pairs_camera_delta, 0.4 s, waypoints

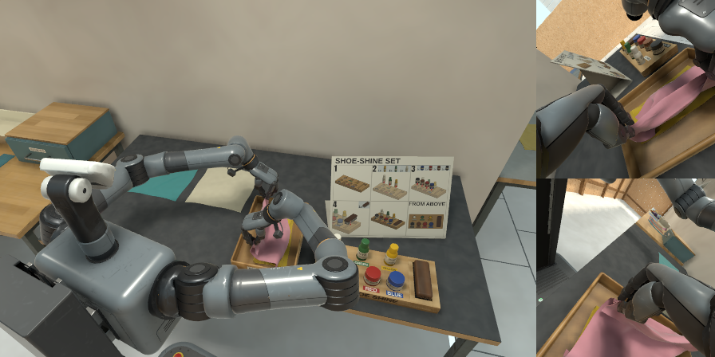R -49 213 1140, 0 74 67, -97 -17 19, 0, tips 17 38 123, 24 54 125, 6 52 124, -14 43 56. L -1 64 1259, 5 76 65, -97 -13 23, 0, tips 17 -33 123, 23 -47 124, 6 -44 123, -14 -43 56. Base. Camera 994, -3 -75 -66

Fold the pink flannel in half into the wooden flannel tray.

R: position x=+7 y=-11 z=-12 thumb thumb_x=+4 thumb_y=+30 thumb_z=-15 index index_x=-1 index_y=-18 index_z=-8 middle middle_x=+0 middle_y=-13 middle_z=-7 ring ring_x=+0 ring_y=-1 ring_z=+0 | L: position x=+7 y=-12 z=-11 rotation rx=-0.2 ry=-0.3 rz=-1.2 thumb thumb_x=+4 thumb_y=-31 thumb_z=-13 index index_x=-1 index_y=+15 index_z=-7 middle middle_x=+0 middle_y=+11 middle_z=-7 ring ring_x=+0 ring_y=+0 ring_z=+0 | base forward=+0 left=+0 turn_left=+0.0
